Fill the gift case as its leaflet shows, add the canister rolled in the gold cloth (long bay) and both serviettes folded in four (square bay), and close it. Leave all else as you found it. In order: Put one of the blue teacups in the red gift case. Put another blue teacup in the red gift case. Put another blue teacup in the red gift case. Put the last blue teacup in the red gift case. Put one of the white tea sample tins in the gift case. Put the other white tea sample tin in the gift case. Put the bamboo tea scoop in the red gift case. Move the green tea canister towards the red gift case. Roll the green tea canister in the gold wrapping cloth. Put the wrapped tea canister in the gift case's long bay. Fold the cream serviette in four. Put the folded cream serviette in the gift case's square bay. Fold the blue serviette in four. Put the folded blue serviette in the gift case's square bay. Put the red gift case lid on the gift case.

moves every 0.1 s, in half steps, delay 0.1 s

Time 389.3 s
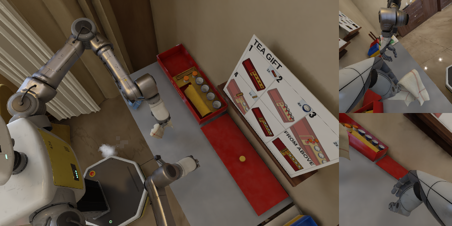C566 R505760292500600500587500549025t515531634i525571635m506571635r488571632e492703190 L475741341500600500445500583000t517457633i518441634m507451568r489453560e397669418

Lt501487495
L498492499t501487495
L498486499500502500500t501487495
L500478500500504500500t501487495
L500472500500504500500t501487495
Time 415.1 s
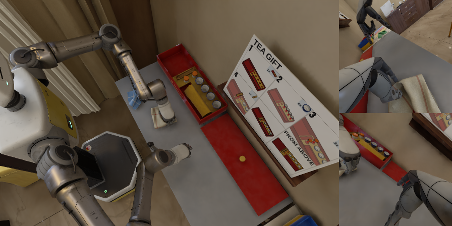C566 R498755305500600500587500549074t509490633i516612634m506547581r489543572e456675210 L479779359500600500452500588013t515470635i517429635m507453580r489457572e411697440

L490472550500514500500
L489488560500516500500
L488496567499518502500
L488500567499518502500
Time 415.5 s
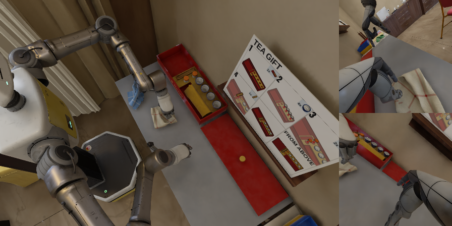C566 R498755305500600500587500549074t509490633i516612634m506547581r489543572e456675210 L478773368501600500461500592013t515470635i517429635m507453580r489457572e408691446

R497498501 L487506564502516501500
L490512559502514501500e486510513
L493520542499510502500e494514503
L494524522499506502500e497520496
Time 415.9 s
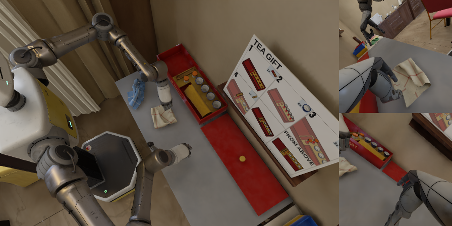C566 R498755305500600500587500549074t509490633i516612634m506547581r489543572e456675210 L476775382501600500472500596013t515470635i517429635m507453580r489457572e404692451

L495516509
hold
hold
hold
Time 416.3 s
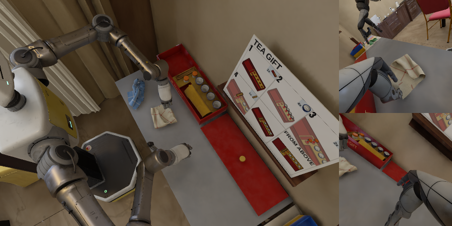C566 R498755305500600500587500549074t509490633i516612634m506547581r489543572e456675210 L476778385500600499475501597013t515470635i517429635m507453580r489457572e403694451

L498504499
L498510499
L498516499501500498500
L496520500
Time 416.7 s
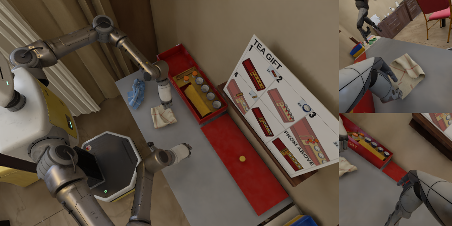C566 R498755305500600500587500549074t509490633i516612634m506547581r489543572e456675210 L476780385500600500475500597013t515470635i517429635m507453580r489457572e403695451

L496518500
L498512499
L498504499
hold
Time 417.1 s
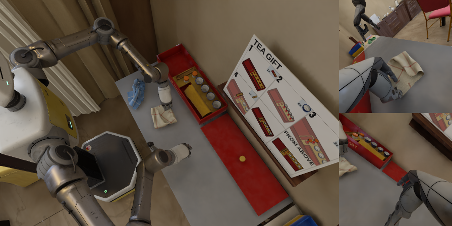C566 R498755305500600500587500549074t509490633i516612634m506547581r489543572e456675210 L476784384500600500475500597013t515470635i517429635m507453580r489457572e403697450

hold
L497500501
L497502501
L497502501
L497502501
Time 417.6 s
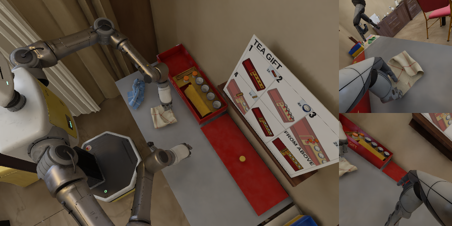C566 R498755305500600500587500549074t509490633i516612634m506547581r489543572e456675210 L476784384500600500475500597013t515470635i517429635m507453580r489457572e403698450

hold
L497500501502500501500i499500501
L497502501
hold
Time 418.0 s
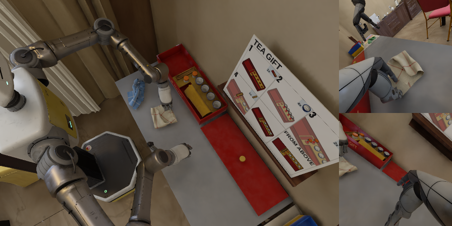C566 R498755305500600500587500549074t509490633i516612634m506547581r489543572e456675210 L476784384500600500475500597013t515470635i516429636m507453580r489457572e403698450

hold
Li499499500
L497504501
hold
Li499498500
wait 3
Lt501495500i500503500
Lt501494500i500504500
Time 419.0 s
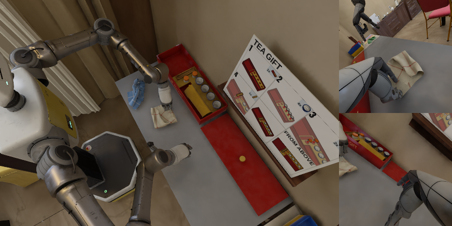C566 R498755305500600500587500549074t509490633i516612634m506547581r489543572e456675210 L476784384500600500475500597011t515469635i516430635m507453581r489457572e403698449

Li501504500
L496504503t500496499i500504499
Lt501490497i502510497m500500497r500500497
Lt501484495i502516495
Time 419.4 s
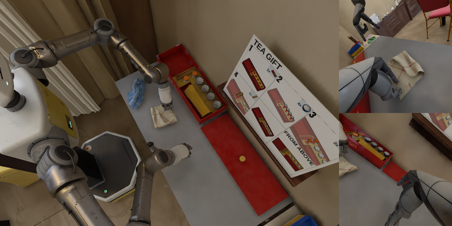C566 R498755305500600500587500549074t509490633i516612634m506547581r489543572e456675210 L476784384500600500475500597004t516463634i517434635m507453580r489457572e403698449

L496504503t501486495m500500496r500500497
Lt500492497m500500497r500500497
Lt499496499i500503499m500500497r500500497
L497502501t499499500i500501500m500500497r500500497
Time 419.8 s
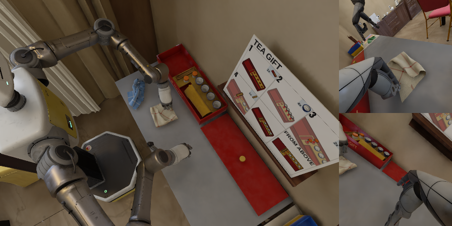C566 R498755305500600500587500549074t509490633i516612634m506547581r489543572e456675210 L476785384500600501475499597000t518455632i518443632m507453576r489457567e403698449

L497504501t499500500i500499500m500500497r500499497
Lt499501500i499498501m500500497r500499497
Lt499503501i499496502m500500497r500499498
Lt499504501i499496502m500500499r500499500
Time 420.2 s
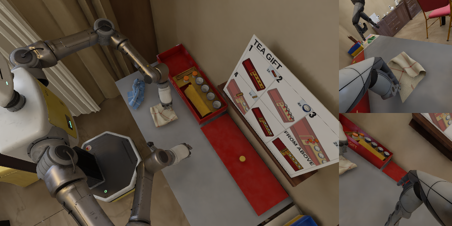C566 R498755305500600500587500549074t509490633i516612634m506547581r489543572e456675210 L476785384500600501475499597000t518456632i518443633m507453572r489456563e403698449

Li499495502m500500501r500500502
Lt499503501i499494502m500500503r500500503
Lm500500504r500501503
L497504501t500498500i500498501r500501503
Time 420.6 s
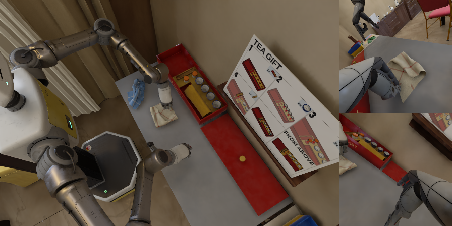C566 R498755305500600500587500549074t509490633i516612634m506547581r489543572e456675210 L476785384500600501475499597000t517458633i518443633m507453573r489455565e403698449

Lt500493498i500503499m500500501r500500501
L497502501t501487496i502509497m500500497r500499497
Lt501488496
Lt500490496i501508497m500500497
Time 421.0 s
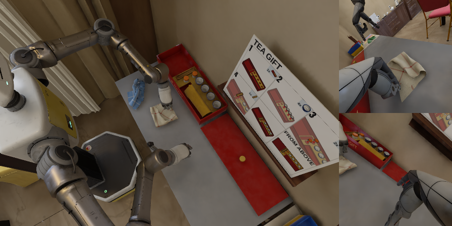C566 R498755305500600500587500549074t509490633i516612634m506547581r489543572e456675210 L476785384500600501475499597000t518454632i519444633m507453574r489455565e403698449

L496502500t501490496i501509496m500500497r500499497
Lt500490496m500500497
Lt501489496m500500497r500499497
Lt500489496m500499498
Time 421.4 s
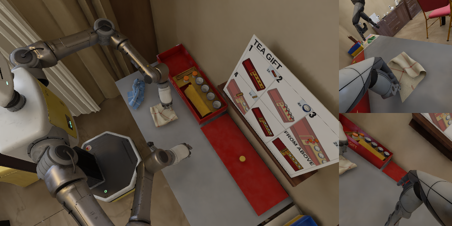C566 R498755305500600500587500549074t509490633i516612634m506547581r489543572e456675210 L476785384500600501475499597000t518455632i518444633m507452570r489454562e403698449

Lt500489496m500499498r500499499
Lt500489496
Lt500489496
Lt500489496
Lt500489496
Lt500489496
L497496501t500489496
L496492500t500489496
L496486500498498499500t500489496
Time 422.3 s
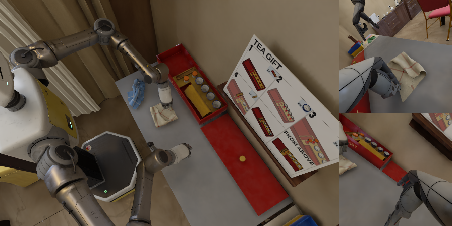C566 R498755305500600500587500549074t509490633i516612634m506547581r489543572e456675210 L476784384500600501475499597000t518455632i519444633m507451568r489453560e403698449

L495478502498496499500t500489496
L495472502500496500500t500489496
L497472501500496500500t499505502i498493503m500502512r500503511
L497482501t500501502i499497503
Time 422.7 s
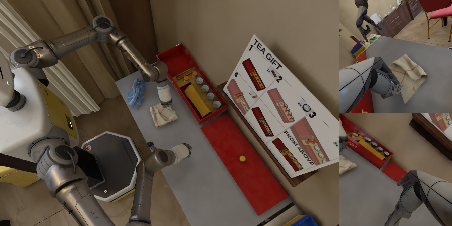C566 R498755305500600500587500549074t509490633i516612634m506547581r489543572e456675210 L476779384500600500472500596000t518455633i518442634m507453570r489454563e402695452

Li499499502
Lt501497500i501505500
Lt499504500i500499500
L495498504497498498500t498508500i499494500
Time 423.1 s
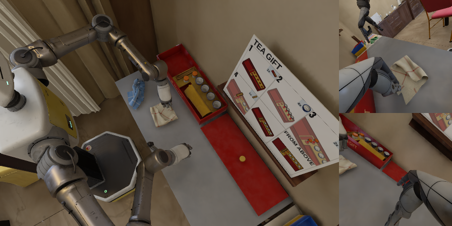C566 R498755305500600500587500549074t509490633i516612634m506547581r489543572e456675210 L476779384500600500472500596000t517456634i518441636m507453580r489456571e402694452

L493500508495496497500t498511500i498490500
L493502512492494498500t498511500i499489500
L495500513490494497500t499508500i500492500
L494500510490496497500
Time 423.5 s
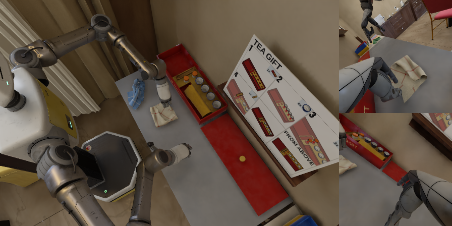C566 R498755305500600500587500549074t509490633i516612634m506547581r489543572e456675210 L475779386501600496469505595010t515468634i516431636m507453580r489456571e400696454

L493502508494496499500i500498500
Lt500501500
L497498501
hold
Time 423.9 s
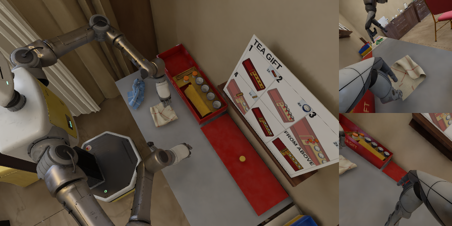C566 R498755305500600500587500549074t509490633i516612634m506547581r489543572e456675210 L475779387502600492467508594014t515471634i517428636m507453580r489456571e397698456

hold
L497502501
L497508501
L498514499
L498516499499502497500
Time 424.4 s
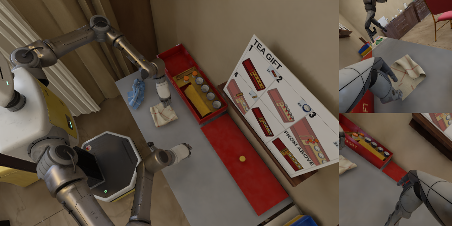C566 R498755305500600500587500549074t509490633i516612634m506547581r489543572e456675210 L475781387502600492467508594014t515471634i517428636m507453580r489456571e397699455

L497514501
L496510500
hold
hold
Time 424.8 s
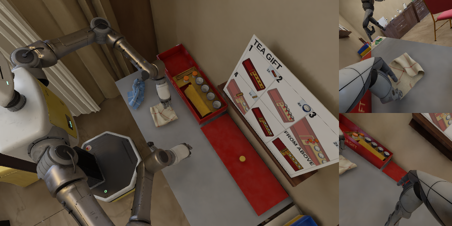C566 R498755305500600500587500549074t509490633i516612634m506547581r489543572e456675210 L475784387503600492468509594014t515471634i517428636m507453580r489456571e397701455

hold
L498500499
L498504499
L497506501
L497508501
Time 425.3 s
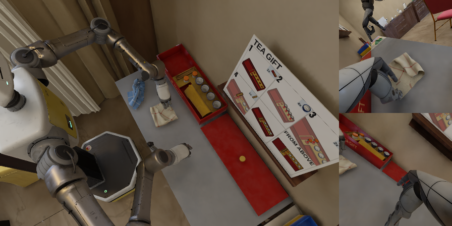C566 R498755305500600500587500549074t509490633i516612634m506547581r489543572e456675210 L475784387504600492468509594014t515471634i517428636m507453580r489456571e397702454

hold
Lt500501500
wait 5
Lt500502501
hold
hold
L497506501t500498500i500505499
Lt501496500i500506499
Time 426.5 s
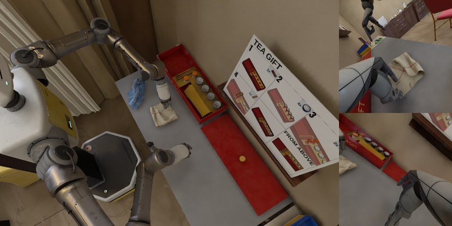C566 R498755305500600500587500549074t509490633i516612634m506547581r489543572e456675210 L475784387503600492468508594014t515471634i517428636m507453580r489456571e397702454

Li500506500
Lt501496500
Lt501496500
Lt501496500
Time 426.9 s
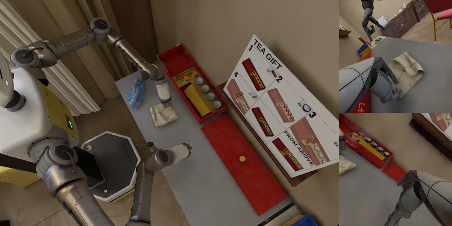C566 R498755305500600500587500549074t509490633i516612634m506547581r489543572e456675210 L475784387503600492468508594009t515469634i517434636m507453580r489456571e397702454

Lt500496499i500505499
Lt501490497i502512496m500500498r500500497
Lt501485495i503516494m500500496
L497504498t501490497i502510496r500500497
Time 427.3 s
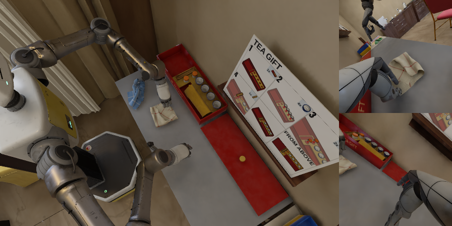C566 R498755305500600500587500549074t509490633i516612634m506547581r489543572e456675210 L475785387503600492468509594000t517461632i518443633m507453579r489456570e397702454

L497502498t499496499i500503499m500500497r500500497
L496502500t499498500i500501500m500500497r500500497
L497504501t499499500m500500497r500500497
Lt499500501i500500501m500500497r500499497
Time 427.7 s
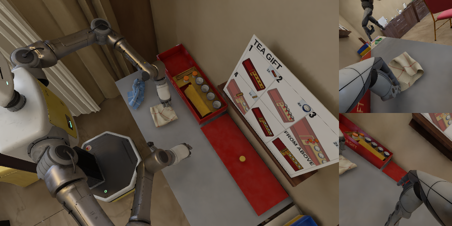C566 R498755305500600500587500549074t509490633i516612634m506547581r489543572e456675210 L475785387504600492468509594000t517458632i518445633m507453574r489456566e397702454

Lt499503501i500499501m500500497r500499497
L497506501i500498501m500499498r500499498
Lm500499500r500500501
Lt499504502i499498501m500500502r500500503
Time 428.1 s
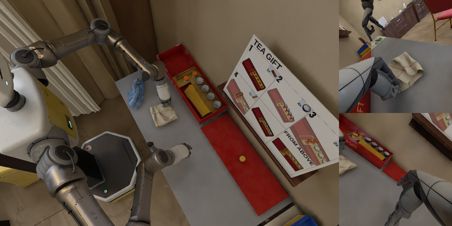C566 R498755305500600500587500549074t509490633i516612634m506547581r489543572e456675210 L475785387503600492468509594000t517458632i518443634m507452571r489455563e397702454

Lt499505502i499498501m500501504r500501503
Lr500501503
Lm500500503r500501503
Rt500501500i500495501 L496504500
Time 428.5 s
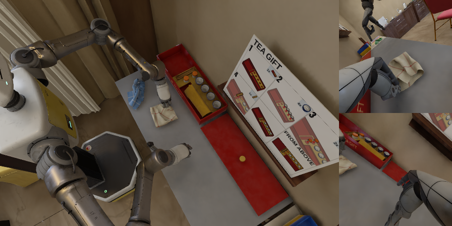C566 R498755305500600500587500549074t509490633i516612634m506547581r489543572e456675210 L475785387503600492468509594000t517458632i518442635m507453575r489456566e397702454

R492498509t501505501i500492501 L496492500500498500500t498509502i499494501m499500502r500500502
R486498520500502500500t501508501i500490501 L496476503500496500500t497517502i499483501m499500502r500500502
R480500532t502510501i500490500 L493454508500492500500t497520501i499477501m500500502r500500503
R475500541500504500500i500490500 L489438515501488503500t497515500i499481500m500500502
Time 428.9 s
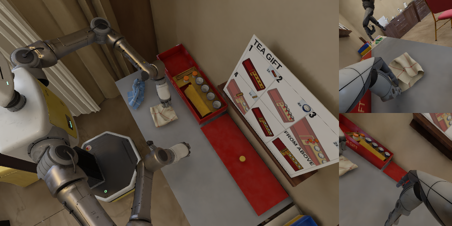C566 R497755307500600500587500549065t509494634i516603636m506547581r489543572e457676211 L475783387503600492466509594006t516467634i517436636m507453577r489456569e397701455

R470500545i500489500 L485442523500480504500m500500502
R470500545498504499500t501503499i500489500 L479456529501472507500m500500502e479450529
R472502546t501506500i500489500 L476462535501470507500
R472504546500504500500t502509500i500490500 L477464537501468507500
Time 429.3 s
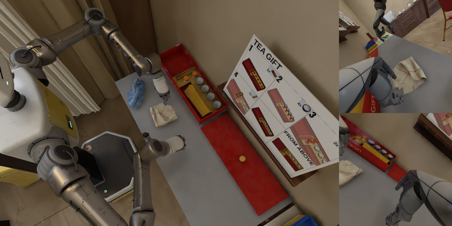C566 R491756316500600500589500546050t511502634i516589636m506547581r489543572e463685217 L472772391501600493453507588030t513481634i516417636m507453580r489456571e392691461

R472504546500504500500t502509500i500495500 L474466538501468510500
R472506546498504499500t502509500i500496500 L475466536501470510500
R472506546498504499500t502509500e527542550 L475466536501470507500
R473508544500504500500t502508500e523538552 L474470538499468506500
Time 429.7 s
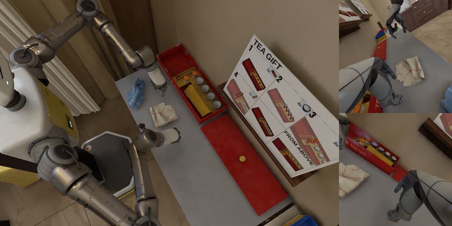C566 R486757326500600500590500544035t512513634i516581636m506547580r489543572e468695226 L467764400496600494433502574031t513482634i516417636m507453580r489456571e385683468

R473510544500504500500t500498500i500497500e521542553 L476474539497468505500
R472510546500504500500t500504499i501491498m500500498r500501498e519544556 L477476537495468504500
R473510544500504500500t500501500i499500500m500501500r500501500e516542557 L479478537495468504500
R473510544500504500500t501505500i499502500e513540558 L479480537495468504500
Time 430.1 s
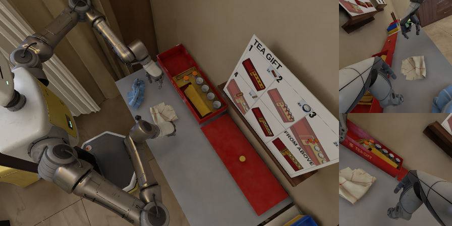C566 R480759336500600500591500541028t513517634i517576635m506547580r489543571e472704237 L462758408494599491417501556031t513482634i516417636m507453580r489456571e375681473

R473510544500504500500t500504500i500499500m500500501e512538560 L478480536495470502500
R472510542500504500500t501503500i500501500r500499500e508536559 L478482536495470502500
R476508535500504500500t500501500e505530549 L482484529495474502500
R484506525501504498500e504520539 L486488522496482503500
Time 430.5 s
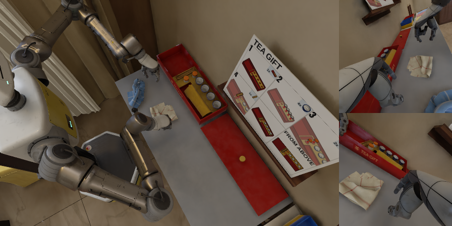C566 R475762345500600500593500538023t514523634i517576635m506547580r489544571e475712249 L458754416495599485406501535031t513482634i516417636m507453580r489456571e364681477

R490502513e503510523 L491494511499490502500
Re501504510
hold
hold
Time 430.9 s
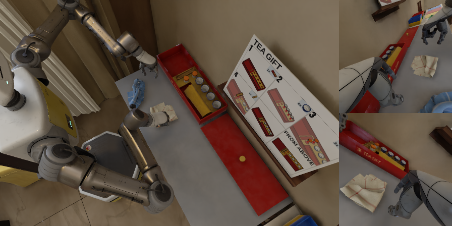C566 R473763349500600500593500536024t514523634i517578635m506547580r489543571e475715254 L457753419495598483404500526031t513482634i516417636m507453580r489456571e360682478

hold
hold
R499500497 L499498497
L500498496
hold
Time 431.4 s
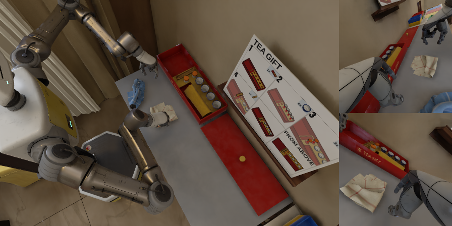C566 R473763349500600500593500536024t514523634i517578635m506547580r489543571e475715254 L457753419495598483404500527031t513482634i516417636m507453580r489456571e360682478

hold
hold
R491502511
R483508527498502499500
R473514544498504499500 L498500499
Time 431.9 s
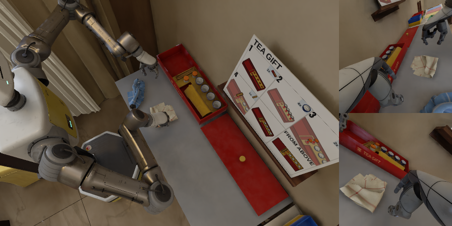C566 R472764350500600500593500536024t514523634i517578635m506547580r489543571e475717258 L457753418495598483404500527031t513482634i516417636m507453580r489456571e361682478

R467516555500506500500
R463516562500508500500e495534582
R463518562500506500500e492530583
R462520559500506500500e487530580
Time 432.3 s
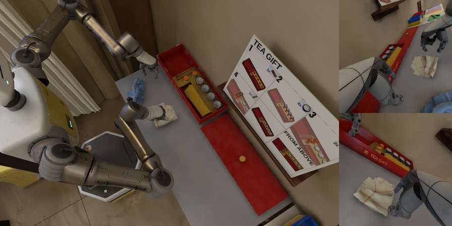C566 R466767361500600500595500532024t514523634i517578635m506547580r489543571e475724270 L457753418495598483404500527031t513482634i516417636m507453580r489456571e361682478

R463522557500506500500
R467528555501506498500
R470536550503506495500
R476532539503506495500
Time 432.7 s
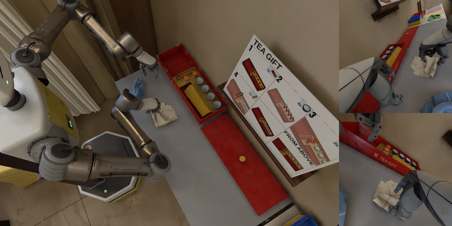C566 R458773375501600500596499527024t514523634i517578635m506547580r489543571e469732290 L457753418495598483404500527031t513482634i516417636m507453580r489456571e361682478

R483524527502504497500
R491514511e495502518
hold
R499498497
